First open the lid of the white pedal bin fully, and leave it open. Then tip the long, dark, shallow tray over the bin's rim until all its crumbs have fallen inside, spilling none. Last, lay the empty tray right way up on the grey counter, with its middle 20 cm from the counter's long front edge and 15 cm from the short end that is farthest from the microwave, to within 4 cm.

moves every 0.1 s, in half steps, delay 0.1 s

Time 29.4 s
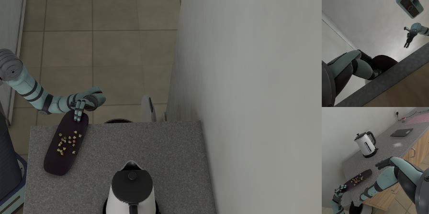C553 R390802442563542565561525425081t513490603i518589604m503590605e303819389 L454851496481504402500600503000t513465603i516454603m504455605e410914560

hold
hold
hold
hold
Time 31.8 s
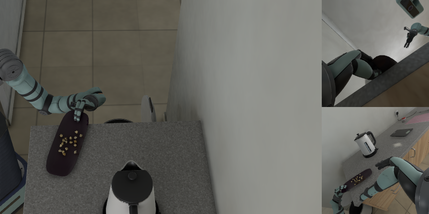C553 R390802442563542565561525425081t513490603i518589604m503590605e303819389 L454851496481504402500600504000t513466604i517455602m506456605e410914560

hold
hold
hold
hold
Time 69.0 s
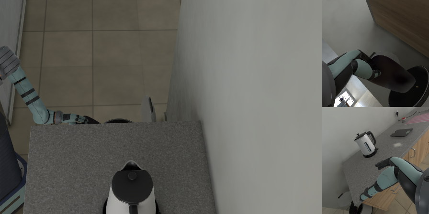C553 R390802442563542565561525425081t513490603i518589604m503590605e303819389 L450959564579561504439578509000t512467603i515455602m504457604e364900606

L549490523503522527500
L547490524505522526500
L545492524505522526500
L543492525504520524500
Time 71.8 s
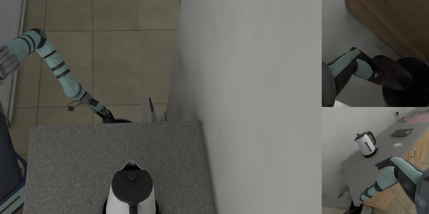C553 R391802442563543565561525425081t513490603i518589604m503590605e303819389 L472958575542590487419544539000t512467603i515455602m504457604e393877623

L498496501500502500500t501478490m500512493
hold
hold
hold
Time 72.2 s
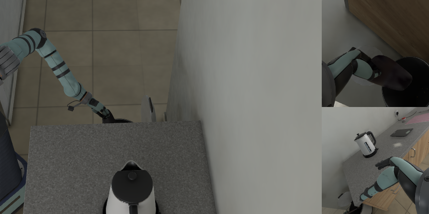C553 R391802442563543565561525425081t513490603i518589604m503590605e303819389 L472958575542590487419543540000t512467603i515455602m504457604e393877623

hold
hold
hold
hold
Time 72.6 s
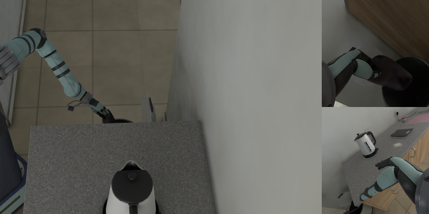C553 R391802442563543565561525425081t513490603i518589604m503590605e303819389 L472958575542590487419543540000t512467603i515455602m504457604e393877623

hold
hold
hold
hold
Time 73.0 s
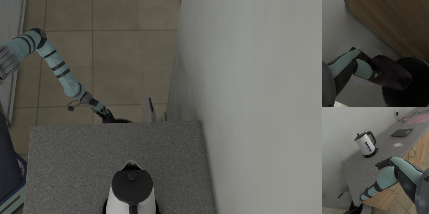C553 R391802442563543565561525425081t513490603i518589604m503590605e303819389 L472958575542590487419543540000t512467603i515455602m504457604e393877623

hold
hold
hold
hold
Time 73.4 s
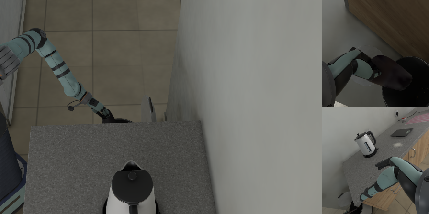C553 R391802442563543565561525425081t513490603i518589604m503590605e303819389 L472958575542590487419543540000t512467603i515455602m504457604e393877623

hold
hold
hold
hold
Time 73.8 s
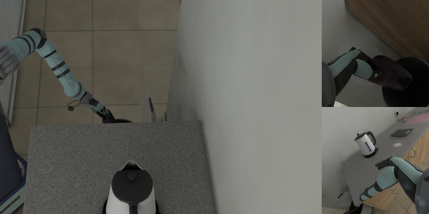C553 R391802442563543565561525425081t513490603i518589604m503590605e303819389 L472958575542590487419543540000t512467603i515455602m504457604e393877623

hold
hold
hold
hold
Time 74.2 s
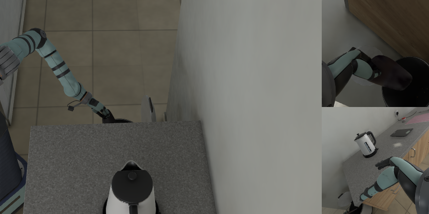C553 R391802442563543565561525425081t513490603i518589604m503590605e303819389 L472958575542590487419543540000t512467603i515455602m504457604e393877623

hold
hold
hold
hold
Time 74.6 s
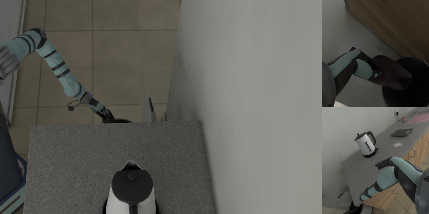C553 R391802442563543565561525425081t513490603i518589604m503590605e303819389 L472958575542590487419543540000t512467603i515455602m504457604e393877623

hold
hold
hold
hold
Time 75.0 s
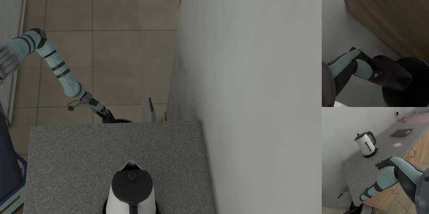C553 R391802442563543565561525425081t513490603i518589604m503590605e303819389 L472958575542590487419543540000t512467603i515455602m504457604e393877623

hold
hold
hold
hold
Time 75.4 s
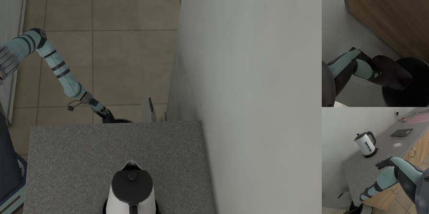C553 R391802442563543565561525425081t513490603i518589604m503590605e303819389 L472958575542590487419543540000t512467603i515455602m504457604e393877623

hold
hold
hold
hold
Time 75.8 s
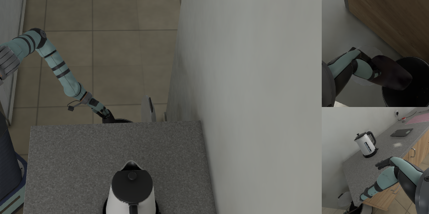C553 R391802442563543565561525425081t513490603i518589604m503590605e303819389 L472958575542590487419543540000t512467603i515455602m504457604e393877623

hold
hold
hold
hold
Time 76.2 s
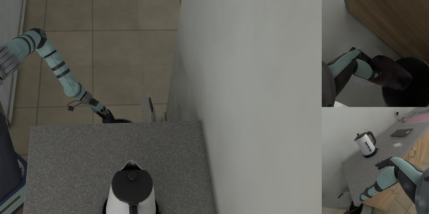C553 R391802442563543565561525425081t513490603i518589604m503590605e303819389 L472958575542590487419543540000t512467603i515455602m504457604e393877623

L502496495506508500500
L504496490513518501500
L508496484522528501500
L510494478528538504500
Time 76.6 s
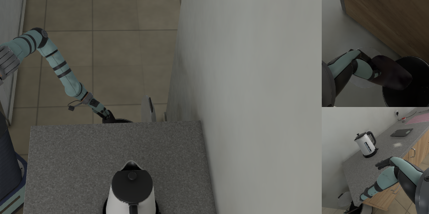C553 R390802442563543565561525425081t513490603i518589604m503590605e303819389 L472958574541590488421542545000t512467603i515455602m504457604e396876623

L513494473531546507500
L514494470534550508500
L514496470534552509500
L514494472533552512500
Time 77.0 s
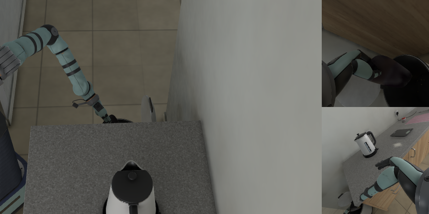C553 R391802442563543565561525425081t513490603i518589604m503590605e303819389 L475958569536593497438526574000t512467604i515456602m504457604e410868621

L513494473534550514500
L508496473535548511500
L499494477536548509500
L490492482539548505500
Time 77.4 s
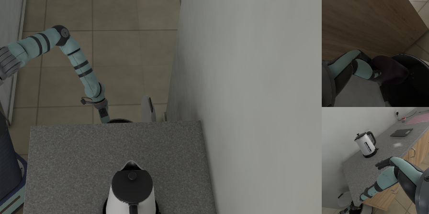C553 R391802442563543565561525425081t513490603i518589604m503590605e303819389 L477958563529595509471500596000t512467604i515456602m504457604e423863615

L479492487539548499500
L470490491535550496500
L465490493534550492500
L458492494535550490500
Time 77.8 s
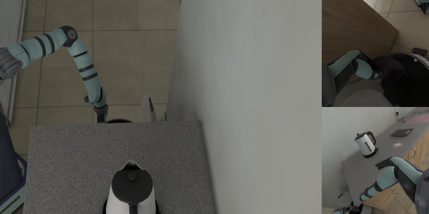C553 R391802442563543565561525425081t513490603i518589604m503590605e303819389 L474957561535590526512468594000t512467604i515456601m504457604e431857609

L455492497534548488500t502476489i502510495m500511493
L452492500533548486500
L449492502534548483500i502509496
L446494505535548481500i500507497
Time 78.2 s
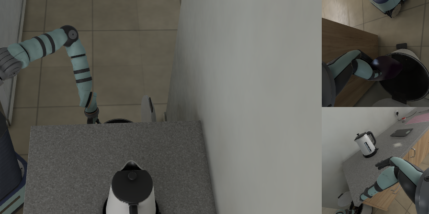C553 R391802442563543565561525425081t513490603i518589604m503590605e303819389 L466956560554578531540443572000t512468604i517457602m504457604e432856609

L446494505537546480500i500505498
L446494505536544478500t501476488i499504498
L445496508537542476500
L443496509537540476500
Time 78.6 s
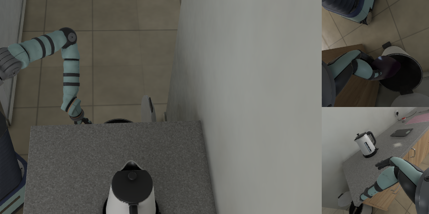C553 R391802442563543565561525425081t513490603i518589604m503590605e303819389 L455955561576560527549421537000t513467604i518456602m504457604e429861610

L447496509535536475500i499507497
L454496509531532476500
L461496506525524481500
L474498505516514487500
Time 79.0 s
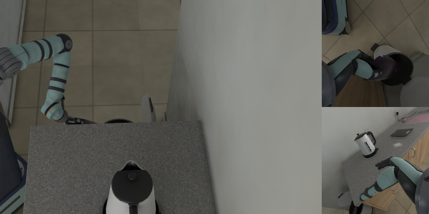C553 R390802442563543565561525425081t513490603i518589604m503590605e303819389 L446954562590541517541409505000t513467604i517455602m504457604e423872611

L486498504508508492500
hold
hold
hold
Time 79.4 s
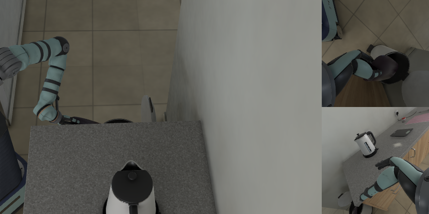C553 R390802442563543565561525425081t513490603i518589604m503590605e303819389 L441954563594532511533406492000t513467604i517455602m504457604e420876611

hold
hold
hold
hold
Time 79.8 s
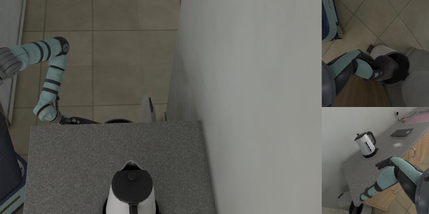C553 R390802442563543565561525425081t513490603i518589604m503590605e303819389 L441954563594532512533406492000t513467604i517455602m504457604e420876611

hold
Li500508496m500510494
hold
Li500508497m500512494
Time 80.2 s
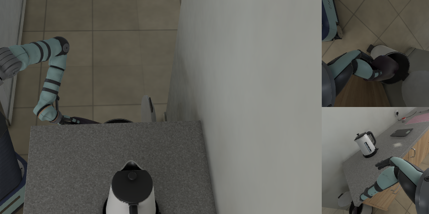C553 R390802442563543565561525425081t513490603i518589604m503590605e303819389 L441954563594532512533406492000t514467604i517455602m505457604e420876611

Li500507497m499514491
Lm499513492
Lm501508496
hold
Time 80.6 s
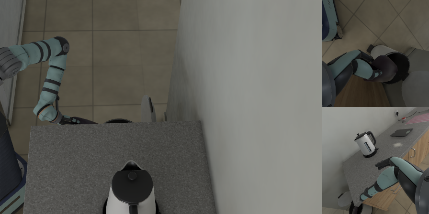C553 R390802442563543565561525425081t513490603i518589604m503590605e303819389 L441954563594532512533406492000t513467604i518455602m503458604e420876611

Li499506497m500510494
hold
Lm500513493
Lm498516490
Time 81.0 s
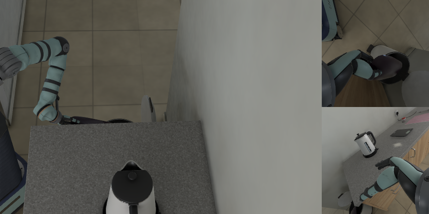C553 R390802442563543565561525425081t513490603i518589604m503590605e303819389 L441954563594532512533406492000t514467604i518455602m506456605e420876611

Lm499514492
L498496501501500497500i500508497m501508495
hold
hold
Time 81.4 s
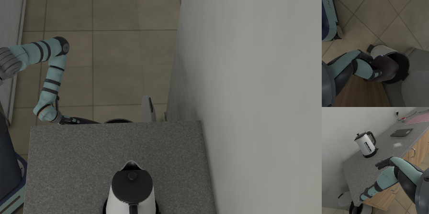C553 R390802442563543565561525425081t513490603i518589604m503590605e303819389 L441954563594531512533406492000t514467604i518455602m503457604e420876611

Li499506498m501510495
hold
Lm499513492
Lm497517489
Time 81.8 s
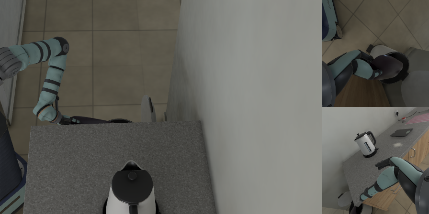C553 R390802442563543565561525425081t513490603i518589604m503590605e303819389 L441954563594531512532406492000t514467604i518455602m508456605e420876611

hold
Li499507497m500512494
Li499508496m500509495
Lm501508496
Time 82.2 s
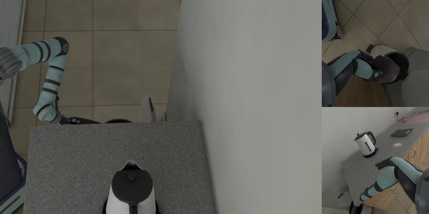C553 R390802442563543565561525425081t513490603i518589604m503590605e303819389 L441954563594531512532406492000t514467604i518454603m503457604e420876611

Lt499477489m502504498
hold
Lm502508496
hold
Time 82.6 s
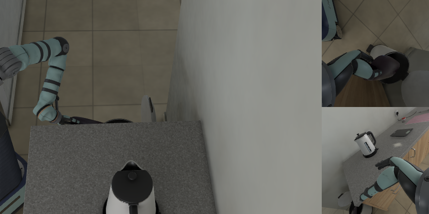C553 R390802442563543565561525425081t513490603i518589604m503590605e303819389 L441954563594531512532406492000t513466604i518454602m503456605e420876611

Lt500478489m501511494
Lm500513493
hold
hold
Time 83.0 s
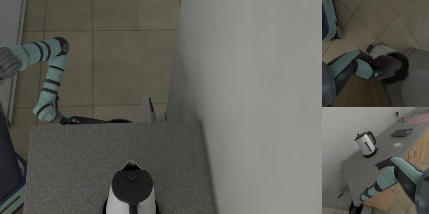C553 R390802442563543565561525425081t513490603i518589604m503590605e303819389 L441954563594531512532406492000t513466604i518455602m504456605e420876611

Lm501510494
hold
hold
Lm499514492
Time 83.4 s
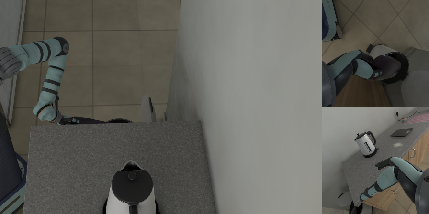C553 R390802442563543565561525425081t513490603i518589604m503590605e303819389 L441954563594531512532406492000t513467604i518455602m505456605e420876611

hold
hold
Lm500512493
hold
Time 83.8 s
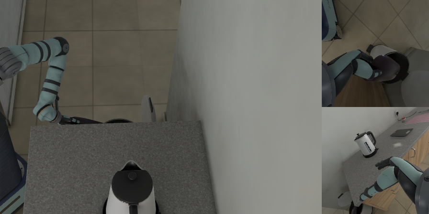C553 R390802442563543565561525425081t513490603i518589604m503590605e303819389 L441954563594531512532406492000t514467604i518455602m504457604e420876611

Lm500510494
hold
hold
Lm500513492
